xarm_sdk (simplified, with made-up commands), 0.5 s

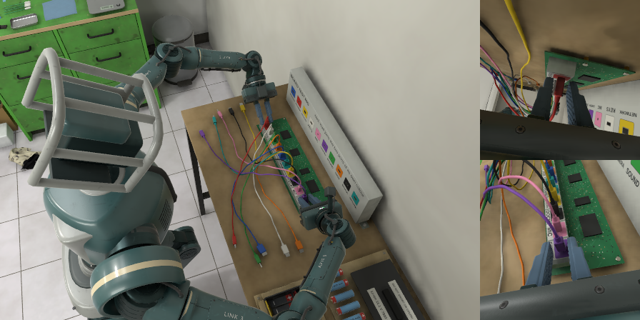R 535 -25 48, 0 83 -56, 100 1 0, 22. L 535 305 45, -1 -82 -57, 100 -1 -1, 20. Base. Camera 155 -513 1112, 19 53 -82, 94 -33 0
right.set_servo_cartesian([534.5, -25.0, 48.0, 179.6, -55.9, 90.7])
right.set_gripper_position(167)
left.set_servo_cartesian([534.6, 305.4, 44.7, -179.2, 55.0, 90.0])
left.set_gripper_position(152)
base.move(0.0, 0.0, 0.0)

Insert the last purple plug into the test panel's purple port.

right.set_servo_cartesian([526.5, -44.1, 67.5, 179.4, -50.0, 91.1])
right.set_gripper_position(129)
left.set_servo_cartesian([526.4, 323.4, 69.2, -178.6, 49.6, 91.2])
base.move(-0.1, 0.2, 0.0)
